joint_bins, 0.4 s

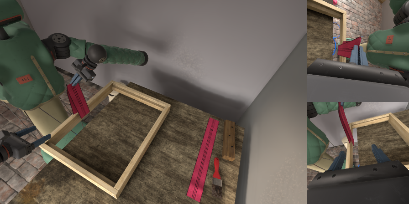R joints 49 65 -40 128 -48 62 -51, 548 -167 265, -19 90 -40, 98 21 0, 80. L joints 70 49 -46 134 -52 84 7, 448 86 330, -39 -58 -72, -89 2 46, 4. Torso joints 617. Camera 1128 -186 890, -37 57 -73, 79 61 7

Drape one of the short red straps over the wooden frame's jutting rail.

128 128 128 128 128 128 128 186 124 131 128 147 124 117 139 14 128
